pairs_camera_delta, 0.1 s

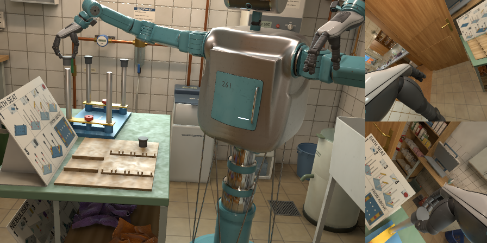R -483 -277 1497, -8 94 33, -96 2 -29, 35, tips 15 22 124, 21 72 125, 4 71 125. L 348 -136 889, -8 94 32, 81 -13 57, 96, tips 15 12 123, 21 -106 124, 4 -106 125. Base. Camera 610, 8 -94 -33

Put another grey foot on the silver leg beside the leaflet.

R: position x=+0 y=+11 z=+5 grip=-15 thumb thumb_x=+1 thumb_y=+10 thumb_z=-2 index index_x=+0 index_y=-6 index_z=-1 middle middle_x=+0 middle_y=-4 middle_z=-1
